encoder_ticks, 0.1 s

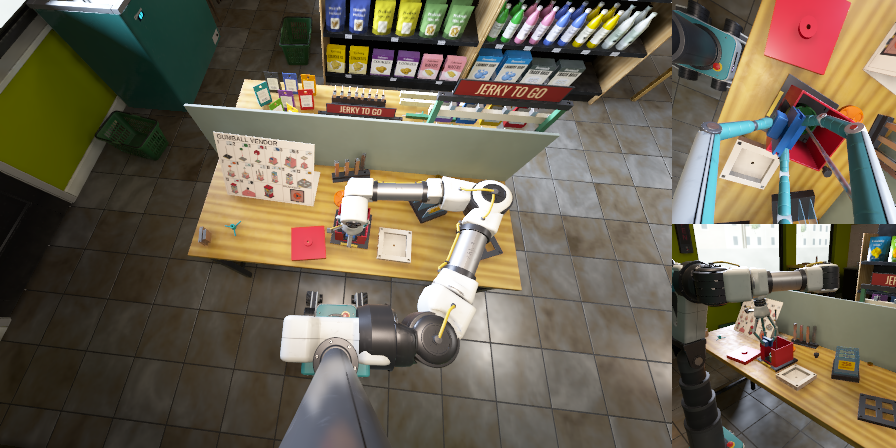R joints 93 35 -100 120 -102 82 -85, 398 -52 160, 13 -2 -99, 98 -13 13, 46, tips 0 -25 198, 27 16 199, -27 16 199. Torso joints 368. Base. Camera 58 -4 1127, 36 1 -93, 3 -100 0
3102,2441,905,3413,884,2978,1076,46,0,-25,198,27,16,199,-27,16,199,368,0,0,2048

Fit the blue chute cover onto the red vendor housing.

3094,2440,899,3408,878,2971,1071,31,0,-2,191,-9,-2,185,9,-2,185,368,0,0,2048
